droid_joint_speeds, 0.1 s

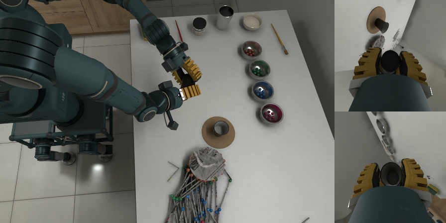R joints -1 40 -15 116 135 40 120, 637 -175 190, 79 40 -47, -56 13 -82, 47. L joints 32 101 83 98 52 -44 132, 649 -123 191, 54 -70 -47, 55 -13 82, 39. Torso joints 95. Camera 527 -518 896, 4 37 -93, 100 -9 1

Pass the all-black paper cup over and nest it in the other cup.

[0.00, 0.00, 0.00, 0.00, 0.00, 0.00, 0.00, 0.49, 0.00, 0.00, 0.00, 0.00, 0.00, 0.00, 0.00, 0.31, 0.000]
